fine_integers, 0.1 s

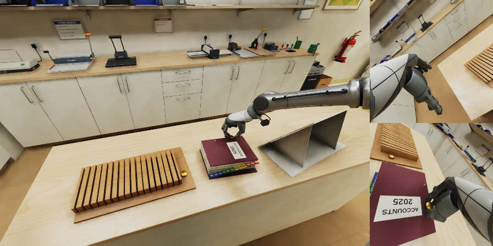R 620 -351 82, -1 -1 -100, 58 81 -1, 16, tips 16 34 134, 27 66 135, 6 66 134, -11 46 60. L 429 499 378, 0 0 -100, -100 -1 0, 104, tips 9 10 133, 25 -112 135, 6 -113 135, -11 -113 131. Base. Head -12 38. Camera 137 -18 586, 77 -17 -62, -21 -98 0
61981,-35060,8180,-9569,-29821,182,1608,1587,3404,13372,2656,6649,13532,599,6615,13436,-1085,4615,6047,42864,49870,37819,22253,-22133,-13,10370,876,997,13307,2488,-11244,13485,649,-11260,13531,-1133,-11323,13129,0,0,0,-2108,6616

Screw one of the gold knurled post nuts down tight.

62067,-35047,8203,-12723,-28737,164,134,1587,5251,12773,2396,5665,13186,622,5890,13099,-1081,4537,6101,42933,49922,37786,22253,-22133,-16,10370,877,992,13309,2488,-11244,13485,650,-11259,13530,-1132,-11323,13129,-2,-10,-6,-2118,6616
